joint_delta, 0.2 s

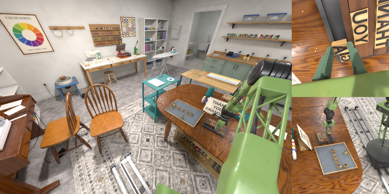R joints 14 54 103 0 24 -82, 846 -201 49, 0 0 -100, 93 -37 0, 35. Torso joints 702. Base. Camera 21 228 879, 75 31 -59, 38 -93 0

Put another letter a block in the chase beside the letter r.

R500509498500493500487 B500500500
